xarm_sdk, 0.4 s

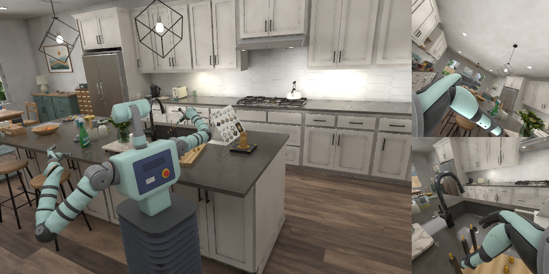R 513 -669 241, 68 37 -64, 48 -88 0, 74, tips 13 -4 104, 20 82 105, 5 83 105. L 442 246 307, 53 -84 -6, -78 -46 -42, 81, tips 13 10 103, 18 -89 104, 3 -89 105. Base. Camera -1092 691 786, 66 -68 -31, -73 -68 -6
right.set_servo_cartesian([513.2, -668.7, 241.0, 180.0, -50.3, 28.5])
right.set_gripper_position(784)
right.move_thumb(12.9, -4.4, 104.1)
right.move_index(19.7, 82.3, 105.3)
right.move_middle(5.3, 82.7, 105.3)
left.set_servo_cartesian([442.2, 245.6, 306.7, -98.0, -65.1, -140.5])
left.set_gripper_position(850)
left.move_thumb(12.7, 10.3, 103.3)
left.move_index(17.8, -89.0, 104.3)
left.move_middle(3.4, -89.5, 105.3)
base.move(0.0, 0.0, 0.0)

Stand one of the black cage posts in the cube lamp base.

right.set_servo_cartesian([512.2, -668.7, 241.6, 179.9, -50.4, 28.5])
right.move_middle(5.3, 82.8, 105.3)
left.set_servo_cartesian([440.9, 245.4, 307.2, -97.9, -65.0, -140.5])
base.move(57.0, 13.2, -0.8)
